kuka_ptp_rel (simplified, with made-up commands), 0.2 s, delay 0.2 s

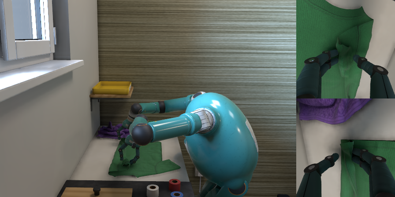R joints 85 47 -54 106 -127 96 57, 566 -116 38, 39 -6 -92, -90 -22 -37, 32, tips 0 -25 145, 12 24 147, -12 24 147. L joints 91 73 -68 134 -114 86 95, 450 199 43, 32 6 -94, 92 20 33, 36, tips 0 27 145, 12 -26 147, -12 -26 147. Torso joints 399. Base. Camera 38 1616 702, 20 -96 -21, -98 -21 1

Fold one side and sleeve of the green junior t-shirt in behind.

R: PTP_REL {A1 1.92, A2 -1.91, A3 -0.39, A4 -4.75, A5 3.10, A6 2.52, A7 -2.16}
R: GRIP(41.4)
R: SET_thumb({thumb_x 0.0, thumb_y -1.2, thumb_z 0.0})
R: SET_index({index_x 0.0, index_y 1.1, index_z 0.0})
R: SET_middle({middle_x 0.0, middle_y 1.2, middle_z 0.0})
L: PTP_REL {A1 0.29, A2 -0.64, A3 0.57, A4 -3.60, A5 4.49, A6 -0.11, A7 -3.31}
L: GRIP(48.2)
L: SET_thumb({thumb_x 0.0, thumb_y 2.1, thumb_z 0.0})
L: SET_index({index_x 0.0, index_y -2.0, index_z 0.0})
L: SET_middle({middle_x 0.0, middle_y -1.6, middle_z 0.0})
